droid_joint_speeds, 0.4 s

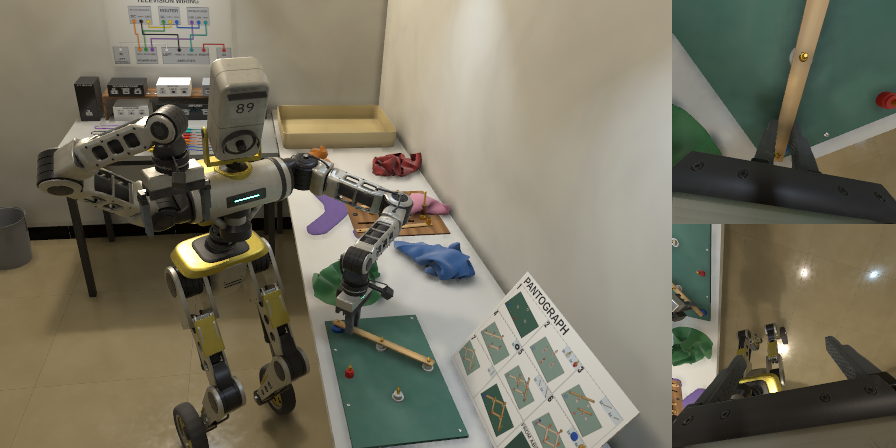R joints 158 49 -116 93 -46 115 -136, 330 -268 422, 0 0 -100, 0 -100 0, 110. L joints 78 35 -85 99 -100 90 -92, 444 123 40, 0 0 -100, 40 -92 0, 19. Torso joints 331. Base. Camera 1281 -598 999, -68 53 -51, 59 81 5

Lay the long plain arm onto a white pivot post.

[0.00, 0.00, 0.00, 0.00, 0.00, 0.00, 0.00, 0.00, -0.01, -0.01, -0.01, -0.02, -0.01, -0.01, -0.01, 1.00, 0.000, 0.000, 0.000, 0.000]
